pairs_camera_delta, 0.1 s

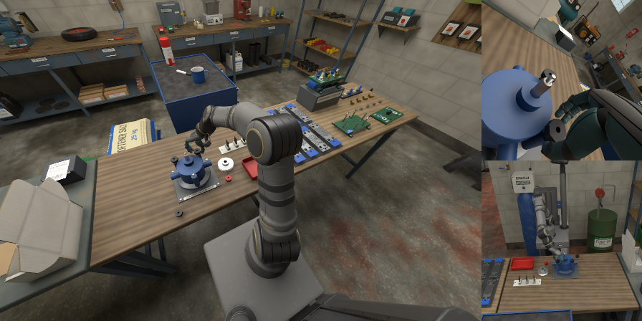R -196 -43 713, 1 63 77, -97 -17 15, 37, tips 13 14 104, 20 64 105, 5 64 105. Base. Camera 660, 0 -63 -78

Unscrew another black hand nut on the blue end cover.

position x=+2 y=-1 z=+0 rotation rx=+0.5 ry=+18.6 rz=+23.3 grip=+1 thumb thumb_x=+0 thumb_y=+0 thumb_z=+0 index index_x=+0 index_y=+0 index_z=+0 middle middle_x=+0 middle_y=+0 middle_z=+0 | base forward=+0 left=+0 turn_left=+0.0
